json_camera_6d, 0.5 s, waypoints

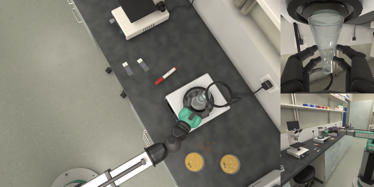R 268 19 1029, 58 -73 37, -80 -58 13, 45, tips 18 -31 146, 18 30 146, -18 21 146, -18 -22 146. Camera 1181, 0 -23 -97
{"arm": {"position": [0.268, 0.019, 1.029], "rotation": [-0.115, 0.372, 0.921, -0.804, -0.579, 0.133], "gripper": 0.045, "thumb": [0.018, -0.031, 0.146], "index": [0.018, 0.030, 0.146], "middle": [-0.018, 0.021, 0.146], "ring": [-0.018, -0.022, 0.146]}}

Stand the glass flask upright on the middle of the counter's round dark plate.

{"arm": {"position": [0.268, 0.019, 1.029], "rotation": [-0.115, 0.372, 0.921, -0.804, -0.579, 0.133], "gripper": 0.060, "thumb": [0.018, -0.040, 0.147], "index": [0.018, 0.039, 0.147], "middle": [-0.018, 0.034, 0.147], "ring": [-0.018, -0.035, 0.147]}}
